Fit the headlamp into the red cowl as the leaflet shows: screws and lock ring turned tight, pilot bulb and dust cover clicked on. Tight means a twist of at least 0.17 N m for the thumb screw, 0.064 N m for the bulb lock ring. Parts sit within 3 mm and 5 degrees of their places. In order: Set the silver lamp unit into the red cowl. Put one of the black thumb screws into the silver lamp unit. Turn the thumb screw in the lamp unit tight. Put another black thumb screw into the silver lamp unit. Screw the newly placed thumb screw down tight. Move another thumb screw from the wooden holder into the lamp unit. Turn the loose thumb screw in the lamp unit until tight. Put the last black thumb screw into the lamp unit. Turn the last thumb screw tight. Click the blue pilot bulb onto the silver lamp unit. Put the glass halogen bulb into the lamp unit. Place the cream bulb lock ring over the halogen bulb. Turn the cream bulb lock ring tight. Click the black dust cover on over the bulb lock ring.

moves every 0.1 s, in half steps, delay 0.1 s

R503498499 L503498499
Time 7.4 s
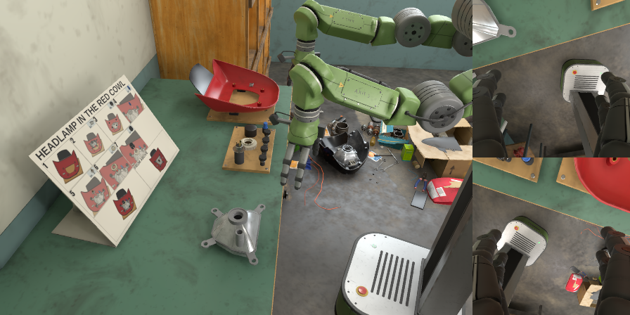C538 R549656538497600496483504598126t518426647i518574647m482574647r482426647e627599529 L535656435500600500545500589126t518574647i518426647m482426647r482574647e610614436

R499494483498520503500t500506500i500494500m500494500r500506500e500516496 L497498489500496500500e498498499
R493486458496550507500t500512500i500489500m500489500r500511500 L487498471500490500500
R489480434492576509500i500489500m500489500r500511500 L480498450500484500500
R487474419486592510500t500509499i500489499m500489499r500510499 L475498435500482500500
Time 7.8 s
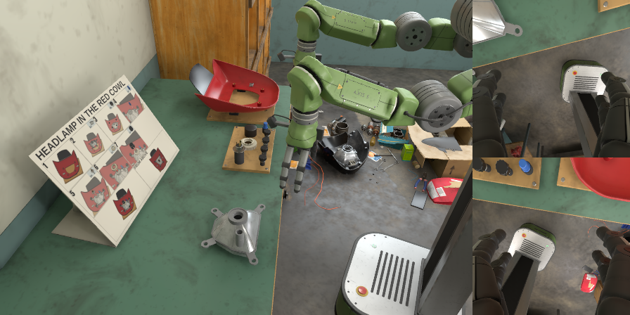C538 R548654533493600495506505600115t518435647i518566647m482566647r482435647e628602528 L533656431500600500541500591126t518574647i518426647m482426647r482574647e608613435

R484476412482600510500t500506500i500489500m500489500r500511500 L474500425500480500500
R485476411480602509500t500505500i500489500m500489500r500511500 L475498419499476502500
R484474412478602510500t500506500i500488500m500488500r500512500 L479498416499476502500
R485474415474602507500t500507500i500489500m500489500r500511500 L484498417499478502500
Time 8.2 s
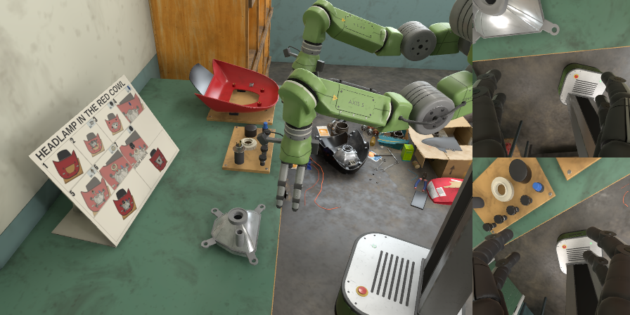C538 R544649515481598492568518571094t518443647i518553647m482553647r482447647e630607523 L527656415500600501526499597126t518574647i518426647m482426647r482574647e601612431

R485474415470600507500t500508500i500489500m500489500r500511500 L488496424499480502500
R486474413467598508500t500508500i500495500m500495500r500510500 L494498435497482501500
R486476413465596507500t500508500i500495500m500495500r500505500 L499498457497488501500
R485474418464594506500t500509500i500496500m500496500r500504500 L502498482
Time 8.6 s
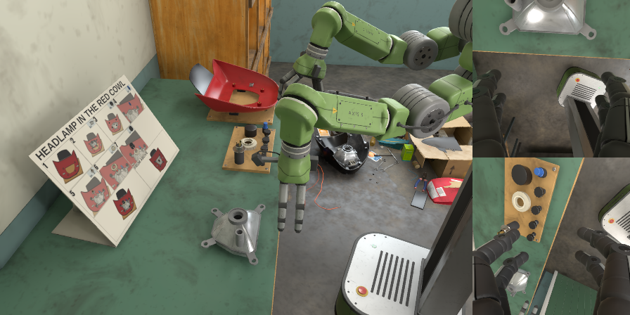C538 R540644496469595490595531505074t518452647i518542647m482542647r482460647e630612517 L524656400500600501512499599126t518574647i518426647m482426647r482574647e596610426

R488478429465582504500t500499500i500499500m500499500r500501500
R491482443469566504500t500513499i500477496m500477496r500523496
R494488464477542502500t500503500i500498500m500498500r500501500 L503498502
R500494486490520501500t500505500
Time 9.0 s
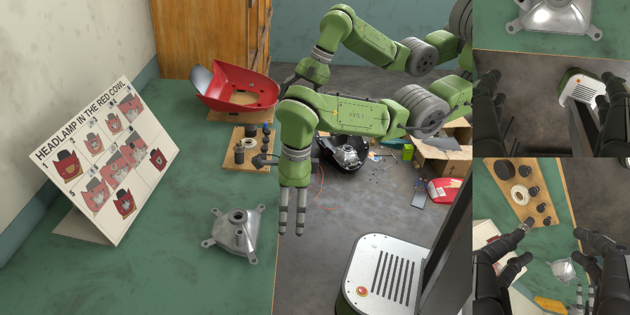C538 R536640482460591488581529449054t518461647i518531646m482531646r482470646e628615511 L524656399500600500511500599126t518574647i518426647m482426647r482574647e595610425

hold
hold
hold
hold
hold
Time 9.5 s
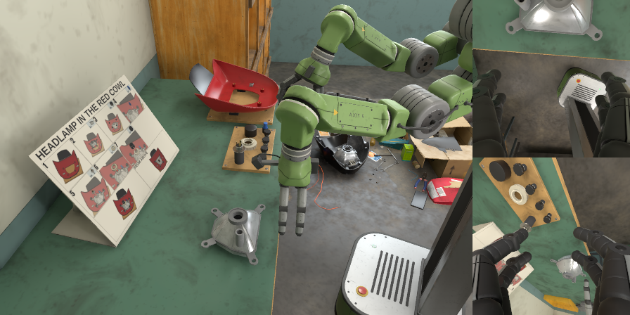C538 R536640481460591487579527445059t518462647i518537647m482537647r482462647e628616510 L524656399500600500511500599126t518574647i518426647m482426647r482574647e595611425

R506498501 L504496500
hold
L503496502
hold
R502498501 L503498502
B501501501
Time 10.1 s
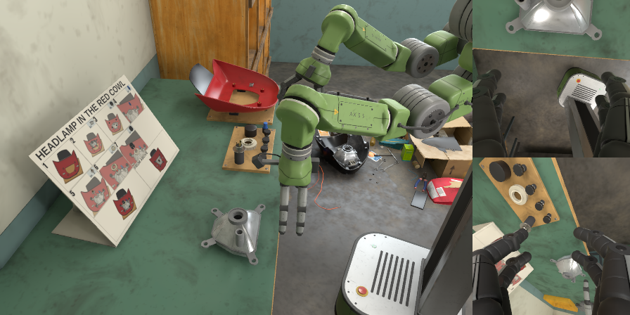C538 R536640481460591487579527445059t518462647i518537647m482537647r482462647e628616511 L524655399500600500511500599126t518574647i518426647m482426647r482574647e595610425

B506506510
B515516525
B525527542
B533536556
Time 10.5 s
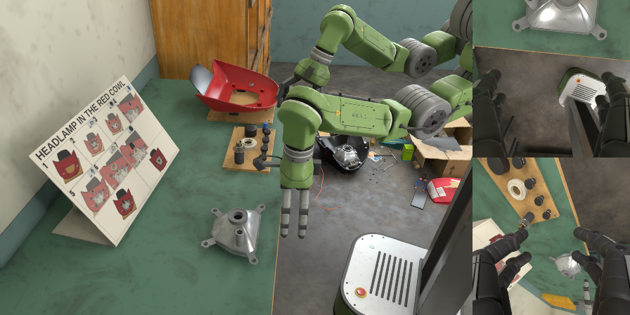C538 R534639477460590486580528447059t518462647i518537647m482537647r482462647e623615508 L525655395499600500508500600126t518574647i518426647m482426647r482574647e593610422

B539543566
B542547571
B542547571
B538543566
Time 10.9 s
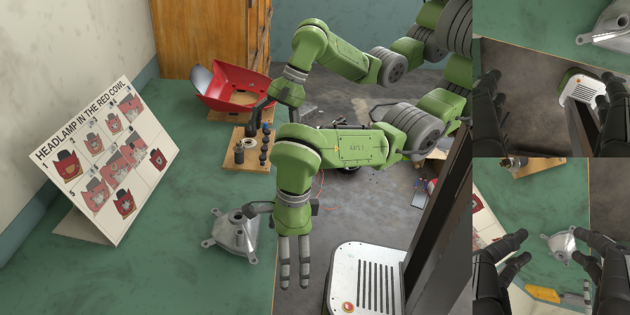C538 R512640444464591479589527463059t518462647i518537647m482537647r482462647e596615492 L518656362500600500490500600126t518574647i518426647m482426647r482574647e582610402

B533536557
B525528544
B516518529
hold
